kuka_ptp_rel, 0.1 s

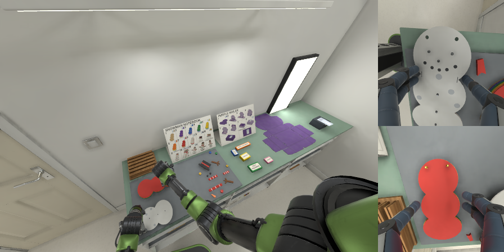R joints -33 18 72 -17 -54 -153, 565 70 946, 0 1 -100, -98 -21 0, 80, tips 0 -49 145, 12 48 147, -12 48 147. L joints -7 -26 110 -15 -46 -156, 353 209 899, 0 0 -100, 98 18 0, 83, tips 0 49 145, 12 -49 146, -12 -51 147. Torso joints 807. Base. Camera 114 -17 1819, 72 -16 -68, -21 -98 0

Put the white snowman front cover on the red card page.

R: GRIP(80.5)
L: PTP_REL {A1 -0.04, A2 -0.03, A3 0.47, A4 0.08, A5 -0.44, A6 -0.11}
L: GRIP(83.3)
L: SET_index({index_x 0.0, index_y -0.9, index_z 0.0})
